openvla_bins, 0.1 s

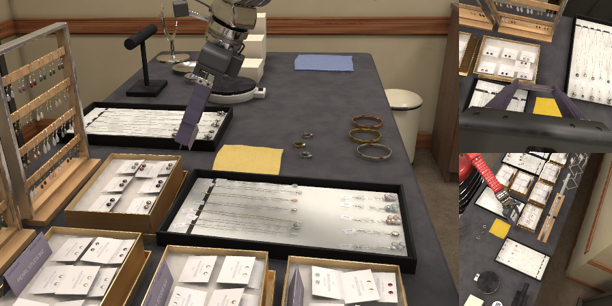R -73 -50 894, -37 81 45, 13 -44 89, 90. Camera 1210, -3 -90 -43

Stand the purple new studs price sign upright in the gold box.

116 136 114 128 128 128 175
